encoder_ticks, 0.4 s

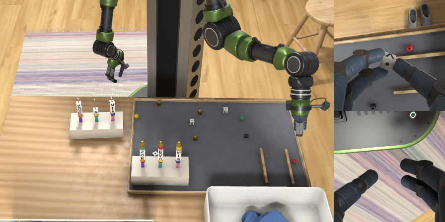R joints -20 -12 37 14 -64 10, 73 -198 506, 0 -1 -100, 100 0 0, 27, tips 0 -23 145, 12 22 147, -12 22 147. L joints 77 19 93 21 -81 127, 217 762 951, -16 15 -98, 89 44 -8, 6, tips 0 12 145, 12 -14 147, -12 -8 146. Torso joints 684. Base. Camera 1283 1043 2102, -54 -42 -73, -63 78 2
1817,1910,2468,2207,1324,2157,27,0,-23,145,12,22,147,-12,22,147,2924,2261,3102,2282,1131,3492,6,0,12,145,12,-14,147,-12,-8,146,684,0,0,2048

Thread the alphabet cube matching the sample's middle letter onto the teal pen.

1817,1910,2468,2207,1324,2156,27,0,-23,146,12,21,147,-12,21,147,2865,2264,3113,2240,1106,3338,0,0,5,142,12,-5,144,-12,-7,145,684,0,0,2048
